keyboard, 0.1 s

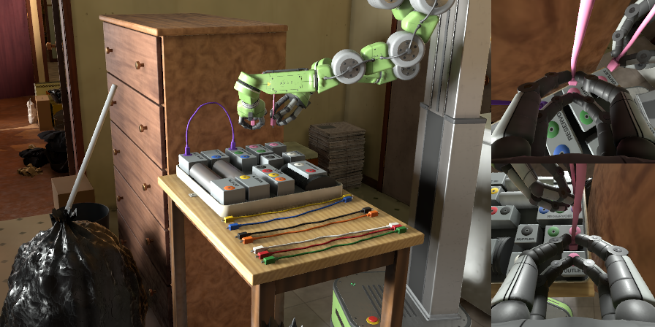R 118 460 1917, -68 65 -33, -43 0 90, 3, tips 19 -9 147, 18 10 147, -18 5 146, -18 -6 146. L 27 461 1864, 6 66 75, 100 0 -8, 2, tips 18 9 145, 18 -9 146, -18 -5 146, -18 5 146. Base. Camera 636, 0 31 95, 100 0 0

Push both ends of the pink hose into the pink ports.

R> f11 i1 l1 x3 L> d1 f11 k1 x2
